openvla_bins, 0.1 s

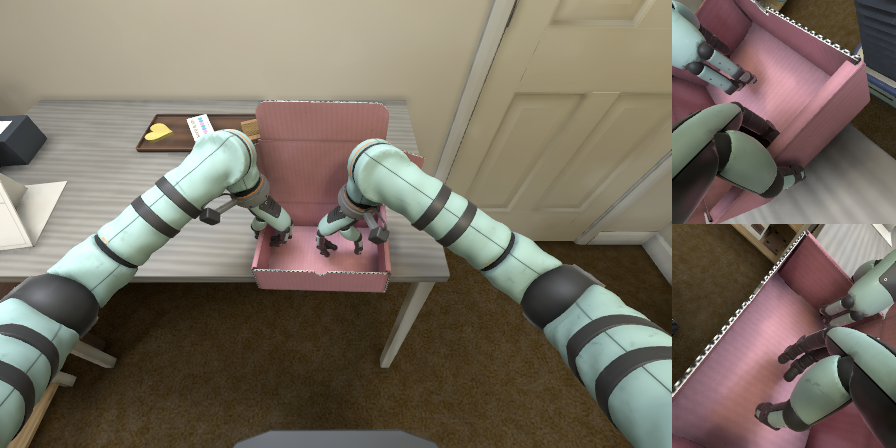R 16 49 587, 28 64 72, -94 3 34, 41, tips 13 15 104, 19 76 106, 3 63 105. L -134 32 612, -34 55 76, -94 -26 -24, 8, tips 13 -29 103, 16 -49 104, 3 -50 104. Base. Head 0 43. Camera 1333, 0 -61 -79

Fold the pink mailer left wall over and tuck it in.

134 119 118 130 115 130 116 128 131 128 127 132 128 128 125 128 128 130 127 128 134 124 33 128 129 128 128 128 128 128 127 128 128 128 128 128 128
